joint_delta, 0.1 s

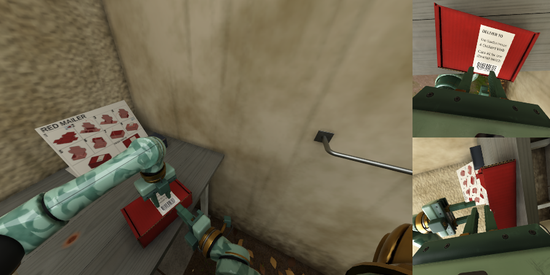R joints -18 3 -23 127 1 -20 91, 421 -68 96, 93 36 -10, -10 -4 -99, 15. L joints 79 6 -75 85 114 -126 140, 474 -22 119, -1 0 -100, 36 -93 0, 34. Torso joints 302. Base. Head -26 34. Camera 160 -39 557, 75 -36 -56, -43 -90 0

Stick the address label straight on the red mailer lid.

R560539526545557390566500 L523584501595564478532500 B500500500
